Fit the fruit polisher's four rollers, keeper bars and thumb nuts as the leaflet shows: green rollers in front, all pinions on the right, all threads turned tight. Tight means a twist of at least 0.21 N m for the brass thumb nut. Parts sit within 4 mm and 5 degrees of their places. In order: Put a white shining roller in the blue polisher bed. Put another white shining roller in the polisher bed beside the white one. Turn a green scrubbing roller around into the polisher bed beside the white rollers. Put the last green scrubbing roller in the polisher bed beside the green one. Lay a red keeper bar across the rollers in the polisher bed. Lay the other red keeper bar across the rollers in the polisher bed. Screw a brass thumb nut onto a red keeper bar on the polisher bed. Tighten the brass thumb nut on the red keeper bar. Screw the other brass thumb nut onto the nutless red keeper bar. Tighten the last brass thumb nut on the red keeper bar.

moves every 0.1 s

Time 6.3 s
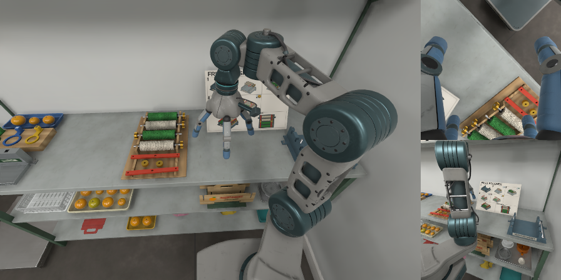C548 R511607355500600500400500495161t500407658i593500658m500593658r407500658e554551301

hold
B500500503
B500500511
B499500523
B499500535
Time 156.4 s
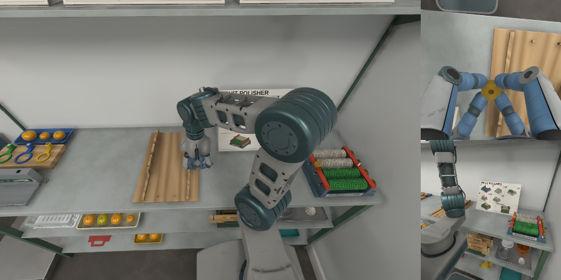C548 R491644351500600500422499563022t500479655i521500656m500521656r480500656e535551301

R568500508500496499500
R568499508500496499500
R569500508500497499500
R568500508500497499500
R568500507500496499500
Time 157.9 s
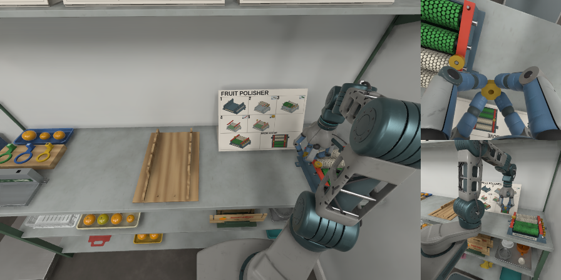C548 R600644360499600500411499545022t500479655i521500656m500521656r480500656e574552299

R568500504500497499500
R567500505501496499500
R567499504501496499500
R568499505501497499500
R564502505500497499500t500520489i466499477m501466476r532499479
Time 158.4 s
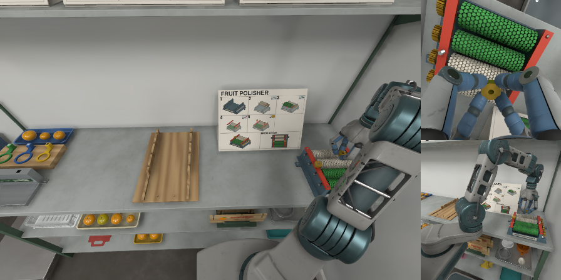C548 R637644362499600500408499539022t500479655i521500656m500521656r480500656e593559308

R556505504500497499500
R544508504501498499500
R530511504501498499500
R516512503
R505510502
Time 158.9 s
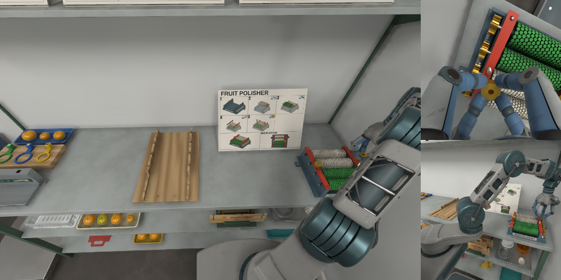C548 R658649363499600500406499535022t500479655i521500656m500520656r480500656e607570314

R500506501
hold
hold
R499499501500500499500
hold
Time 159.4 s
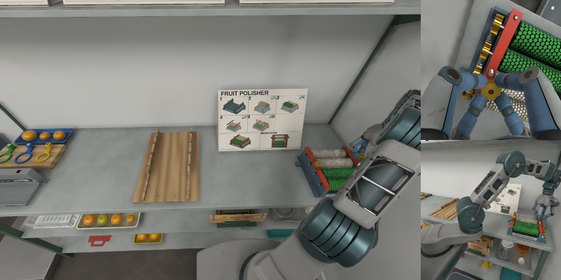C548 R658650363500600500406500535022t500479655i521500656m500520656r480500656e607570314

hold
R500500500
R500501499
R501501498
R502503496
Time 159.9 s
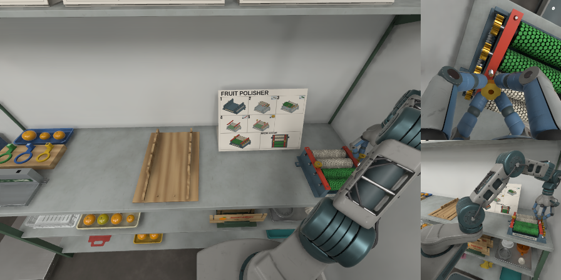C548 R658651363500600500406500535022t500479655i521500656m500520656r480500656e607570314

R503505494
R503506493
R502506495
R501507497
R500507499t500518491i469499480m501469479r529499482
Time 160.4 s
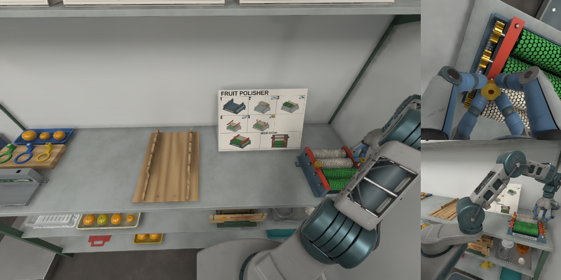C548 R659655360500600500406500535022t500479655i521500656m500520656r480500656e608570313

R500508500t500513494i476499486m501476485r521499488
R500508501i476499486m501475485r521499488
R500507500i476499486m501476486r522499488
R500505500i476499486m501475486r522499488
Ri476499486m501475486r522499488
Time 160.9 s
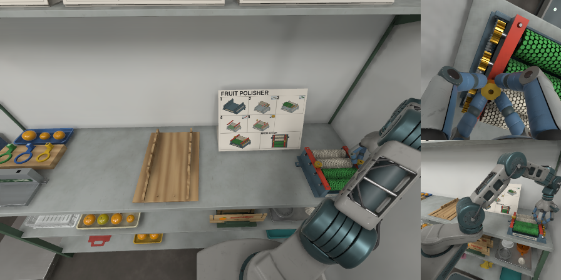C548 R659658360500600500406500535023t500479656i521500656m500521656r479500656e609571313

R500501500i476499486m501475486r522499488
Ri476499486m501475486r522498488
Rt500515493i474499484m501474484r524498486
Rt500517491i471499481m501470481r527498484
R500501500500505500500t500521489i466499477m501466476r532499479
R500501500500515500500i466499477m501466476r532498479
R500501500500529500500i466499477m501466476r532498479
R500501500500544500500t500520489i466498477m501466477r532498479
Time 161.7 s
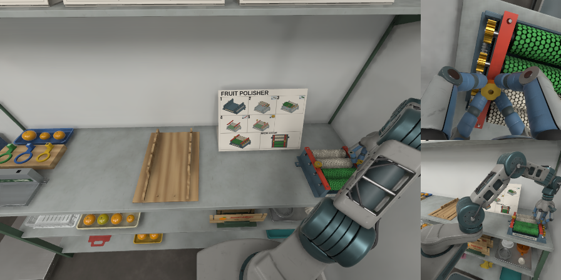C548 R659658360500600500416500555022t500479656i521500656m500520656r479500656e608571314

R500501500500554500500i467498477m501466477r532498479
R500501500501557500500i467498477m501466477r532498479
R500501500501557501500i466498477m501466477r532498479e500500501
R500501500500557501500i467498477m501466477r532498479
R500501500500557501500i467498477m501466477r532498479
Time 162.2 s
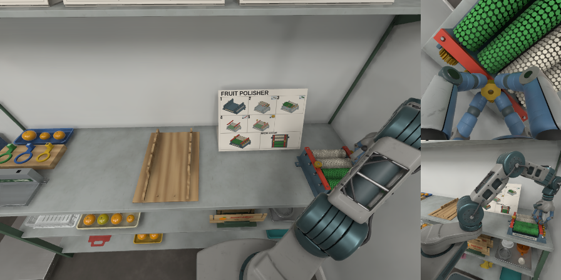C548 R659658361500600501502499600022t500479656i521500655m500520656r480500656e607570316

R500501500500558500500i467498477m501466477r532498479
R500501500500557500500i467498477m501466477r532498479
R500501500500557501500i467498477m501466477r532498479
R500501500500557501500i467498477m501466477r532498479
R500501501500557500500i467498477m501466477r532498479
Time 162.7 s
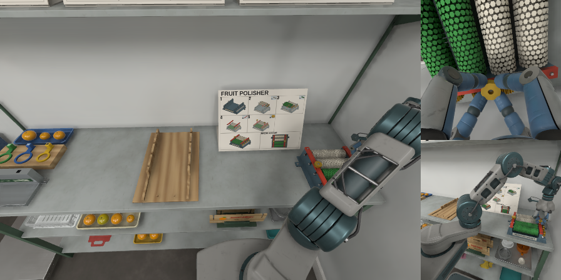C548 R659658360500600500588500548022t500479656i521500655m500520656r479500656e605571318

R500501501500557500500i467498477m501466477r532498479
R500501501501557500500i467498477m501466477r532498479
R500501501501556500500i467498477m501466477r532498479
R500501501500556500500i467498477m501466477r532498479
R500501501500557500500i467498477m501466476r532498479
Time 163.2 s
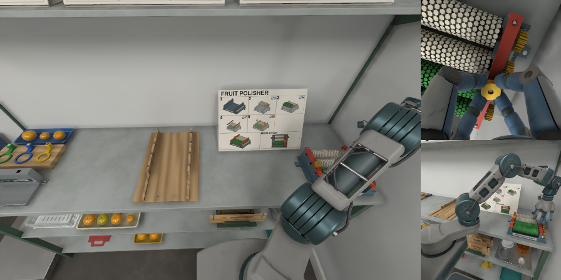C548 R659658360500600500585500448022t500479656i520500655m500520656r479500656e603572321

R500501501501557500500i467498477m501466476r532498479
R500501501501544500500i467498478m501466477r532498479
R500501501500522500500i467498477m501466477r532498479
Ri467498477m501466477r532498479
Ri467498477m501466476r532498479
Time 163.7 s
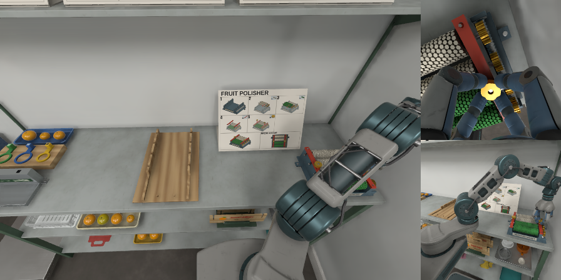C548 R659658360500600500539500408022t500479656i520500655m500520656r479500656e602573322

Ri467498477m501466476r532498479
R500501501500498500500t500510495i482499490m500481490r517499491
R500501501500496500500t500500501i499500500m500500501r501500500
R500501501500490500500t500498500i502500500m500502500r498500500
R500501501500480500500t500496500i504500500m500504500r496500500
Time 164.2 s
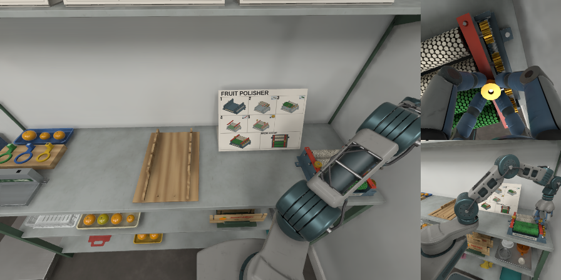C548 R659658361500600500548500412027t500477656i523500656m500523657r477500656e602573322

R500501500500467500500t500493500i506500500m500507500r493500500
R500500500500454500500t500492501i508500501m500508500r492500501
R500499500500447500500m500507501r493500501
R500499500500445500500m500504501r496500501
R501500500500444500500
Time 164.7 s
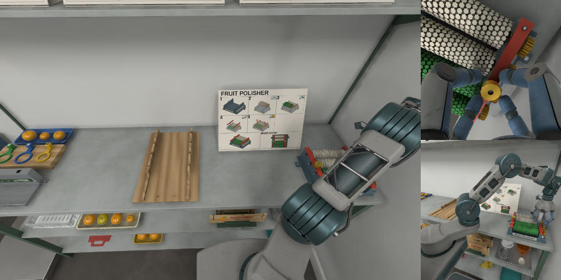C548 R659658361500600500598500481043t500469657i531500657m500531657r469500657e603572320

R500499500500444500500
R500499500500445500500
R500499500500445500500e506497493
R500500500500444500500
R500500499500444500500
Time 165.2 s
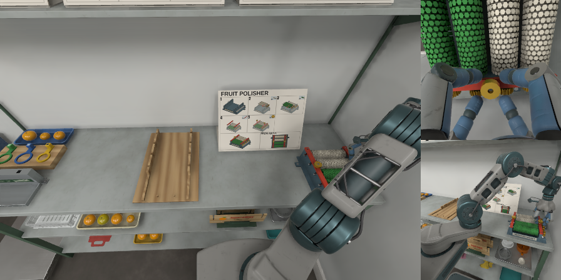C548 R659658360500600500567500575044t500469657i531500657m500532658r468500657e605571318

R499500500500444499500
R500499500500445499500
R500499500500445500500
R500499500499445500500
R500499500499444500500
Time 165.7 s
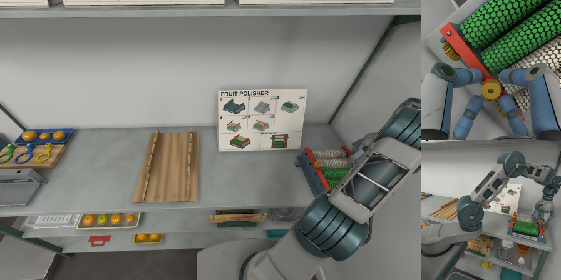C548 R659658360500600500471500596044t500469657i531500657m500532658r468500657e607571315

R500499500500444500500
R500500500500445500500
R500500500500445499500
R499499500500457499500
R500499500500478500500
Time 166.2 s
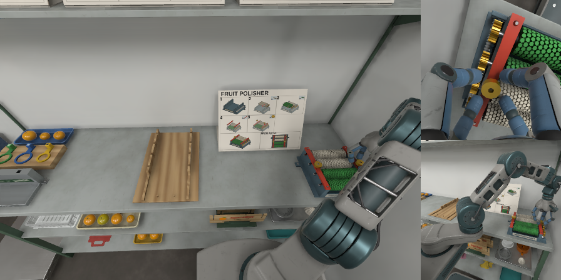C548 R659658360500600500407500537044t500469657i531500657m500532658r468500657e609571313

R500500500
hold
hold
Rt500511500i489500500m500488500r511500500
hold
Rt500508500i492500500m500492500r508500500
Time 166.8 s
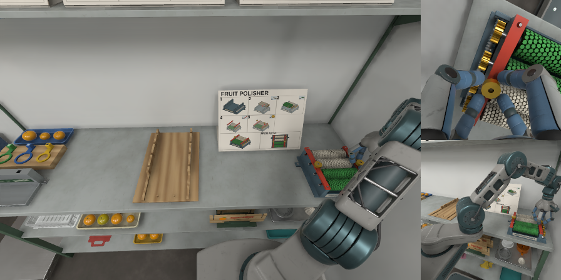C548 R659658360500600500406500535029t500476657i524500657m500525658r475500658e609571313

Rt500506497i490500496m500489495r511500495
Rt500511494i482500491m500481490r518500491
Rt500512493i480500489m500480488r520500489
R500499500500507500500t500512494m500481490
R500499500500520500500t500512494i479500489m500480489r519500490
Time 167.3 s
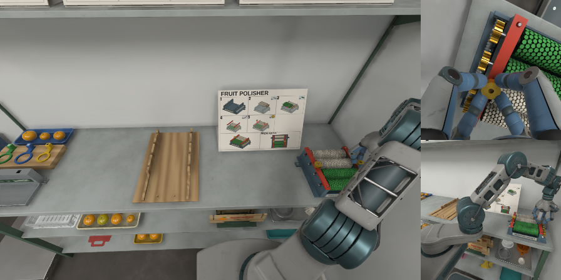C548 R659658360500600500408500539023t500479656i521500656m500521656r480500656e609571313

R500499500500535500500t500513494i478500488m500478488r521500489
R500499500500547500500t500515492i476500486m500476486r523500487
R500499500500553500500t500517491i473500484m500473484r526500485
R500499500500555500500t500519489i470500481m500470481r529500482
R500499500501556500500t500520488i468500479m500468479r531500480
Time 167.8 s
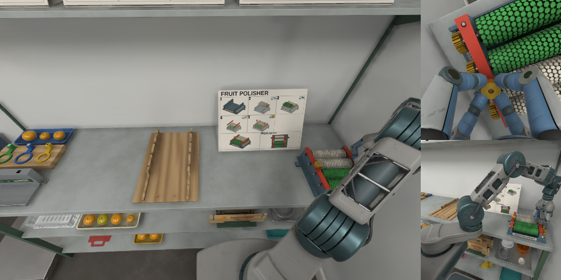C548 R659658360500600500467500594022t500480656i521500656m500520656r480500656e607571316

R500498500500556500500t500520489
R500498500500556500500
R500499500500556500500i467500478m500467478r531500479e498501501
R500498500500555500500
R500498500500555501500
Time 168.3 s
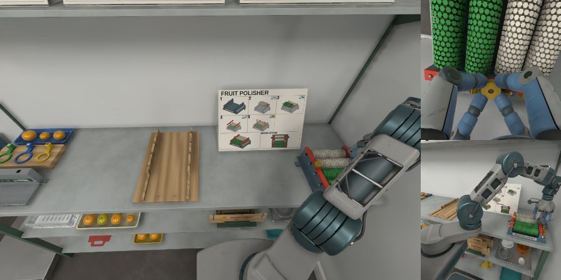C548 R659658360500600500564500577022t500480655i521500656m500520656r480500656e605570317

R500498501501556500500
R500498501501556500500
R500498501500556500500
R500498501500556500500
R500498500500555500500
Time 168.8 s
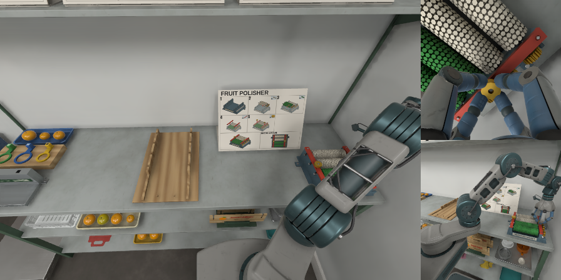C548 R659658360500600500599500485022t500480655i520500656m500520656r480500656e603571319

R500498500501555500500
R500498501501556500500
R500498501500556500500
R500498501500543500500
R500498500500521500500
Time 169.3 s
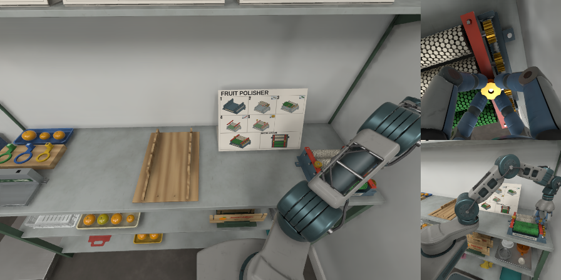C548 R659658360500600500544500410022t500480655i520500656m500520656r480500656e602572321

hold
hold
R500498500501498499500t500514493i477499487m500477487r522499488
R500498500501495499500t500505498i492500496m500492496r508500496
R500498500500486500500t500499500i501500500m500501500r499500500
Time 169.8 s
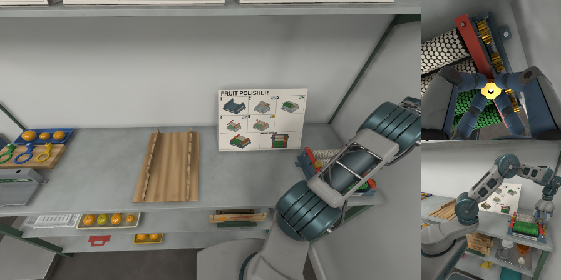C548 R659658360501600501542500409023t500479656i521500656m500521656r480500656e601572321

R500499501500475500500t500497500i503500500m500503500r497500500
R500499500500461500500t500495500i505500500m500504500r495500500
R500499500500450500500t500491500i508500500m500509500r492500500
R500500500499445500500t500492501i508500501m500509500r491500501
R500501500499444500500t500495501m500506500r494500501
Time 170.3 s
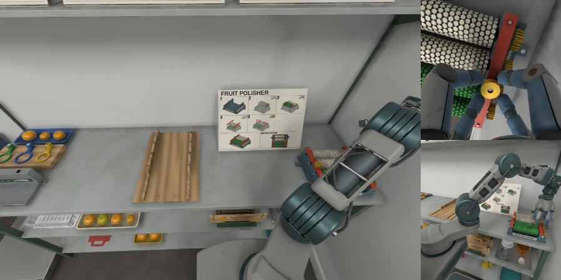C548 R659657360500600500592500462040t500470656i529500657m500529657r471500657e603571320

R500501500500444500500
R500501499500445500500
R500500499500445500500
R499500500500444500500
R500500500500444500500
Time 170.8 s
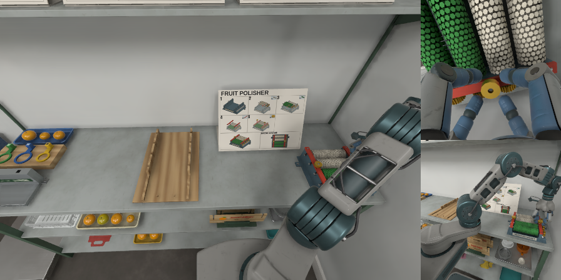C548 R659658360500600501580500559044t500469657i531500657m500532657r469500657e605570318

R500500500500444500500
R500499501499445499500
R500499500500445499500
R500500500500445500500e506499493
R500500499499444500500
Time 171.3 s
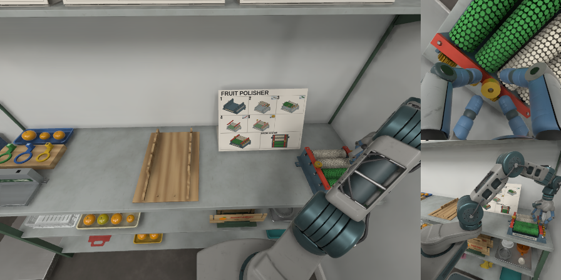C548 R660658360500600501491499600044t500469657i531500657m500532657r469500657e607570315

R500500500500444500500
R499500501500445500500
R500500500500445499500
R500500500500448499500
R500500500500467500500
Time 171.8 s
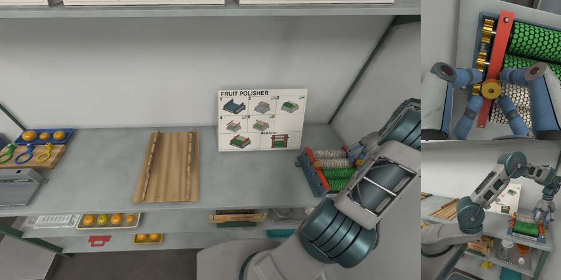C548 R659658360500600500411500545044t500469657i531500657m500532657r469500657e609571313

R500500500500488500500
hold
hold
Rt500505500i495500500m500496500r505500500
Rt500511500i489500500m500490500r512500500
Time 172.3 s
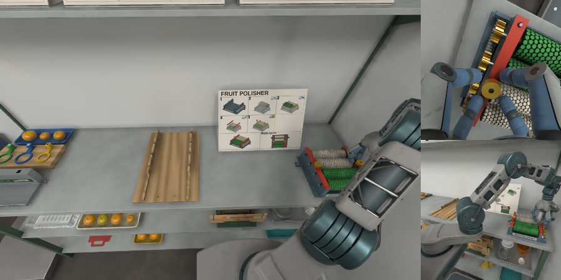C548 R659658360500600500406500535043t500470657i531500657m500531657r469500657e609571313

Ri489500500m500490500
Rt500501500i497500499m500497500r503500499
Rt500509496i484500493m500485494r515500493
Rt500515492i475500487m500477488r524500487
R500500500500502500500t500519490i470500483m500472484r529500483
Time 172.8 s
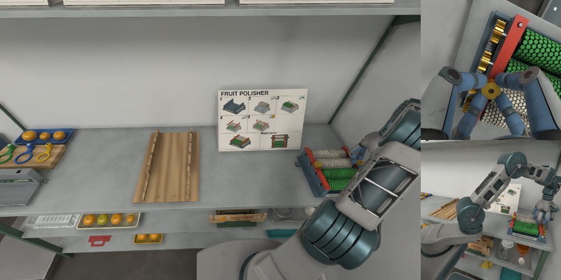C548 R659658360500600500407500536023t500479656i521500656m500521656r480500656e609571313

R500499500500513500500t500515492i474500485m500476486r525500486
R500499500500527500500t500514493i476500487m500478488r523500487
R500499500500541500500i475500486m500477487r524500486
R500499500500551500500t500517491i472500482m500474484r527500483
R500499500500555500500t500519490i469500480m500471482r530500481
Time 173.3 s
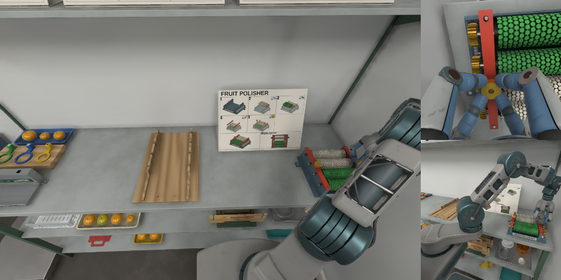C548 R659658360500600500440500580022t500480656i521500656m500521656r480500656e608571315

R500499500500556500500t500520489i467500478m500469480r532500479
R500499500500556500500
R500499500501556500500
R500499500501556500500
R500499501500555501500
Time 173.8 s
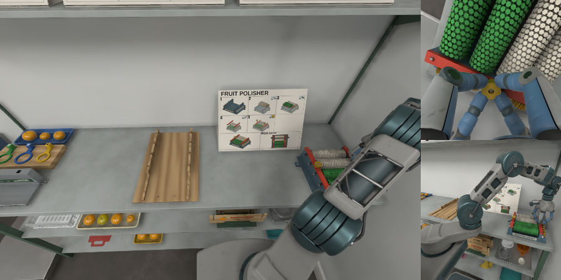C548 R659658360500600501538499593021t500480655i521500656m500520656r480500656e606570317

R500499501500555501500
R500499501500556500500
R500499501500556500500
R500499501500556500500
R500499501501555500500e498500500
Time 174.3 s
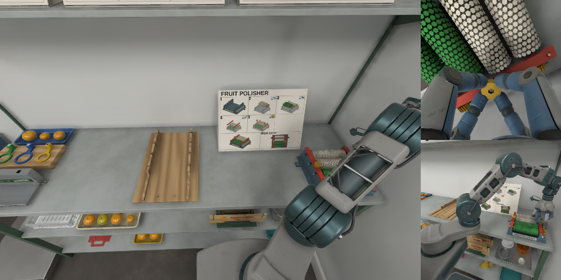C548 R659658360500600500599500515021t500480655i521500656m500520656r480500656e604571320

R500499501501555500500
R500499501500555500500
R500499501500556500500
R500499501500556500500
R501499500501552500500
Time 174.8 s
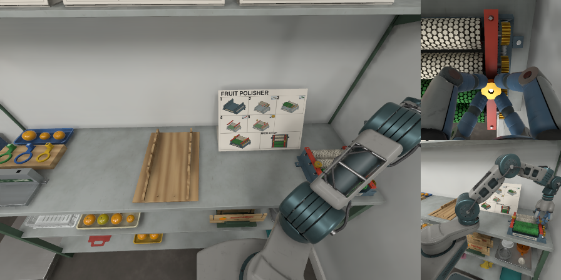C548 R659658360500600500564500423021t500480655i521500656m500520656r480500656e602572321

R501499500500533500500
hold
R500499500500502499500
hold
hold
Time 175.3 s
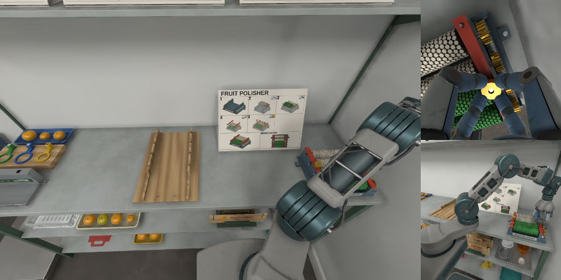C548 R659658360500600500539500408021t500480655i521500656m500520656r480500656e602572321

Rt500514493i474500485m500477487r525500486
Rt500512494i477500487m500479488r522500487
R501499500500499500500t500506497i488500494m500489495r512500494
R501499500500497500500t500501500i499500500m500499500r501500500
R500499500500490500500t500498500i502500500m500502500r498500500
R500499500500480500500t500496500i504500500m500504500r496500500
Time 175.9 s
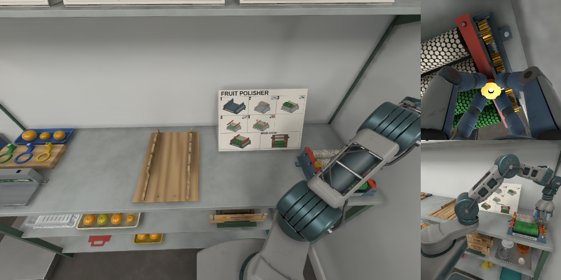C548 R659658360500600500545500411025t500478656i522500657m500522657r478500657e602572321

R500500500500468500500t500493500i508500500m500507500r492500500
R500500500500455500500t500491501i508500500m500509500r491500500
R500500500500447500500t500494501m500506501r493500501
R500500500500445500500
R500500500500445500500t500499501i501500501m500501501
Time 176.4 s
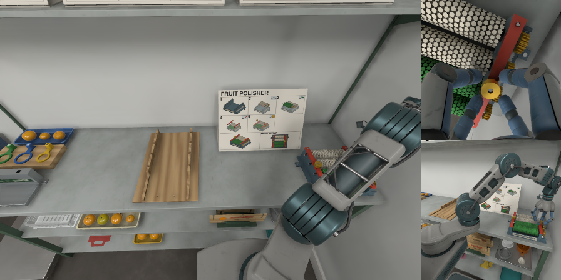C548 R659658360500600500596500472042t500469657i531500657m500531657r469500657e603571320

R500500500500444500500i501500501
R499500500500444500500
R499500500499445500500
R500500500499445500500
R500500500500444500500
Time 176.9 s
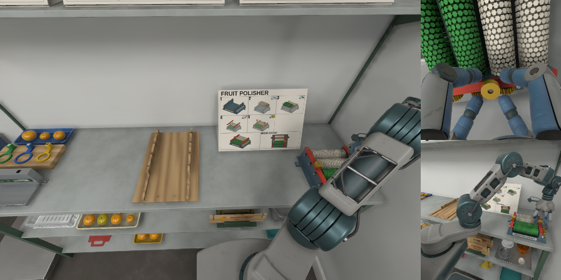C548 R659658360500600500574500567044t500469658i532500658m500531658r469500657e605571318

R500500500500444500500
R500499500500445499500
R500500501500445499500
R500500500500444500500
R500500499500444500500
